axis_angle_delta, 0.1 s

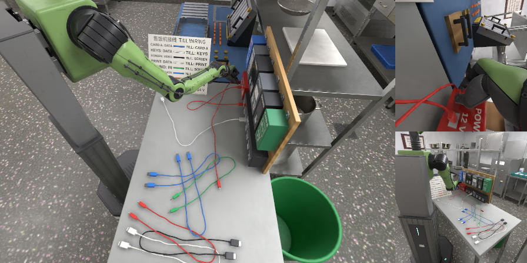R 710 -250 876, 45 -57 -69, 78 62 0, 0, tips 16 38 124, 16 59 126, 6 45 63, -10 43 56. Base. Camera -148 -728 1628, 45 41 -79, 69 -72 2

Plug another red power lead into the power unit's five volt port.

position: 0.3 -0.9 0.0; rotation: -0.67 -0.25 -0.70 0.6; thumb: 0.4 2.9 -1.4; index: 0.5 -3.0 -1.4; middle: 0.0 0.0 0.0; ring: 0.0 0.0 0.0
base: 0.0 0.0 0.0
